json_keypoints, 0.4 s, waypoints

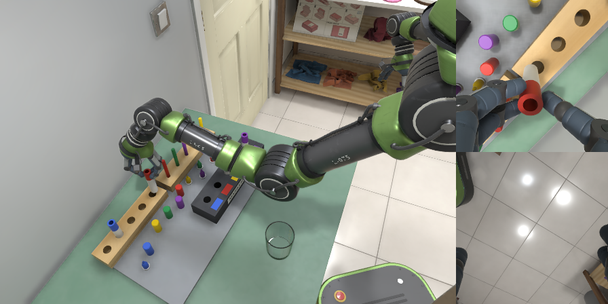R 660 -185 82, 0 0 -100, 100 0 0, 126, tips 0 -75 146, 12 74 147, -12 74 147. L 442 746 156, 0 2 -100, 11 99 2, 14, tips 0 16 145, 12 -14 147, -12 -15 146. Base. Camera -204 572 935, 64 -8 -76, -20 -98 -8
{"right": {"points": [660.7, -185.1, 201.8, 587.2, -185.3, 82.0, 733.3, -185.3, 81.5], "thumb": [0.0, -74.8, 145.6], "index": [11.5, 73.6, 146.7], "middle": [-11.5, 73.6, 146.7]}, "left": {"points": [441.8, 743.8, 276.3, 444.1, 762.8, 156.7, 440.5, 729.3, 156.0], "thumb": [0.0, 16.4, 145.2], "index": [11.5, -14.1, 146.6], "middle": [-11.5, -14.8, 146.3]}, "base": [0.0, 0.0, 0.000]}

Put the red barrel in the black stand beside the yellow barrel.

{"right": {"points": [660.6, -185.6, 201.7, 587.1, -185.7, 82.0, 733.2, -185.7, 81.5]}, "left": {"points": [428.3, 644.9, 302.3, 429.3, 654.2, 182.2, 427.1, 634.1, 182.3], "thumb": [0.0, 5.3, 140.6], "index": [11.5, -5.6, 143.2], "middle": [-11.5, -8.0, 143.9]}, "base": [0.0, -0.1, 0.000]}
